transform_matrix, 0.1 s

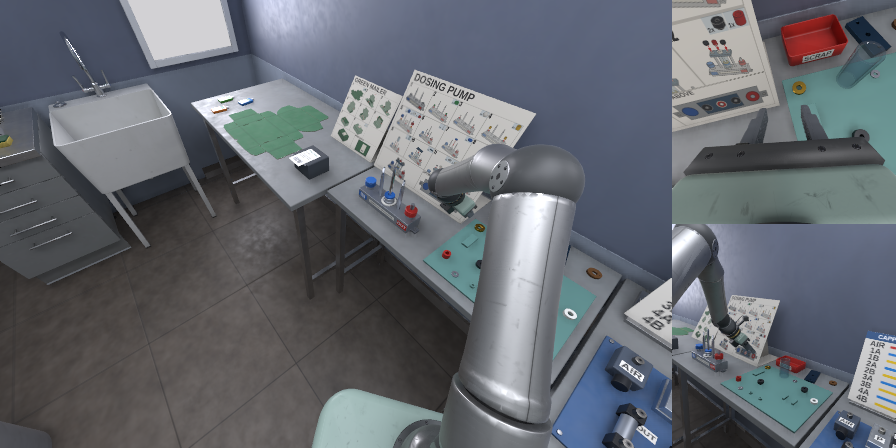R 723 -77 111, 46 -50 -74, -74 -68 0, 48. Base. Camera 9 169 730, 65 17 -74, 25 -97 0
matrix: 0.499 -0.737 0.456 0.723 -0.545 -0.676 -0.497 -0.077 0.674 -0.001 -0.738 0.111; gripper: 0.048
base: 0.000 0.000 0.000

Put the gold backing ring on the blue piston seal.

matrix: 0.479 -0.751 0.455 0.721 -0.544 -0.661 -0.517 -0.121 0.689 0.001 -0.725 0.076
